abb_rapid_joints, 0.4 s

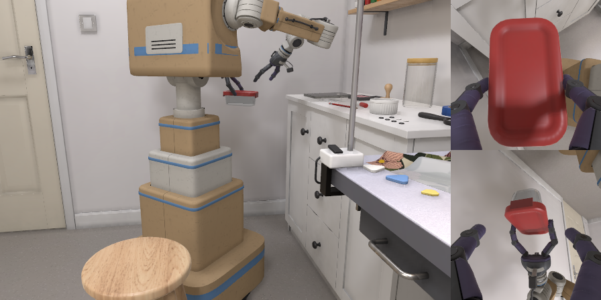R joints 72 37 -61 98 -71 7 -30, 425 -94 898, 4 68 -73, -100 6 0, 109, tips 0 -64 146, 0 62 147. L joints 64 24 -59 98 -76 -17 163, 416 48 831, 14 -54 -83, -97 -24 0, 91, tips 0 54 146, 0 -53 147. Torso joints 433. Camera -1031 -978 979, 77 59 -24, 61 -79 -2
T_ROB_R: MoveAbsJ [72.5,37.1,-61.5,97.8,-70.6,7.5,-29.7], vmax, fine, tool0;
T_ROB_R: g_MoveTo 109.5;
T_ROB_R: Set_thumb [0.0,-63.6,146.1];
T_ROB_R: Set_index [0.0,62.5,146.6];
T_ROB_L: MoveAbsJ [63.7,24.1,-59.3,98.3,-76.4,-17.1,162.8], vmax, fine, tool0;
T_ROB_L: g_MoveTo 90.8;
T_ROB_L: Set_thumb [0.0,54.1,146.2];
T_ROB_L: Set_index [0.0,-53.3,146.7];
Set_torso [433.0];

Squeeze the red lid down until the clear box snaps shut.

T_ROB_R: MoveAbsJ [77.1,34.9,-65.5,92.5,-71.2,11.8,-33.2], vmax, fine, tool0;
T_ROB_R: g_MoveTo 109.4;
T_ROB_R: Set_thumb [0.0,-63.7,146.1];
T_ROB_R: Set_index [0.0,61.9,146.7];
T_ROB_L: MoveAbsJ [76.8,11.5,-68.0,80.1,-73.8,-4.8,152.3], vmax, fine, tool0;
T_ROB_L: g_MoveTo 75.9;
T_ROB_L: Set_thumb [0.0,28.0,144.3];
T_ROB_L: Set_index [0.0,-14.4,141.7];
